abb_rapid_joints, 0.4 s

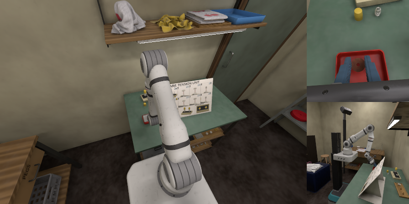R joints 0 49 140 -1 -52 0, 520 1 49, 68 1 -73, 0 -100 -1, 26. Torso joints 579. Base. Head -18 48. Camera -1 126 809, 64 -21 -74, -31 -95 0
MoveAbsJ [0.1,48.9,139.7,-0.5,-51.7,0.4], vmax, fine, tool0;
g_MoveTo 25.6;
Set_torso [579.0];
Set_base [0.0,0.0,0.0];
Set_head [-17.9,47.9];

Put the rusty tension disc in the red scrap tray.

MoveAbsJ [0.5,52.4,138.8,-0.4,-54.2,0.4], vmax, fine, tool0;
g_MoveTo 0.0;
Set_base [0.2,0.0,0.0];
